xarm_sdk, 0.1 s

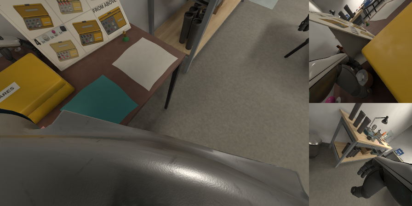R 619 -391 182, 0 0 -100, 99 13 0, 40, tips 15 19 124, 21 74 125, 4 74 125. L 373 664 28, 0 0 -100, -92 39 0, 63, tips 15 -7 125, 21 -86 125, 4 -86 125. Base. Head 14 69. Camera 143 14 464, 35 9 -93, 25 -97 0
right.set_servo_cartesian([618.7, -391.2, 182.4, -179.9, 0.0, 97.6])
right.set_gripper_position(355)
right.move_thumb(15.2, 19.1, 124.0)
right.move_index(21.1, 74.0, 125.4)
right.move_middle(4.2, 74.4, 125.1)
left.set_servo_cartesian([373.5, 663.7, 27.8, -180.0, -0.1, -113.3])
left.set_gripper_position(561)
left.move_thumb(14.9, -7.5, 124.6)
left.move_index(20.8, -85.9, 125.5)
left.move_middle(4.5, -85.8, 125.3)
base.move(0.0, 0.0, 0.0)
head.move(14.4, 68.8)

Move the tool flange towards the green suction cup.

right.set_servo_cartesian([618.5, -391.1, 182.3, -179.9, 0.0, 97.6])
right.set_gripper_position(357)
right.move_thumb(14.8, 18.9, 123.9)
right.move_index(21.0, 74.6, 125.3)
right.move_middle(4.2, 73.5, 125.1)
left.set_gripper_position(479)
left.move_thumb(14.9, -11.4, 124.6)
left.move_index(20.8, -81.1, 125.5)
left.move_middle(4.4, -80.9, 125.3)
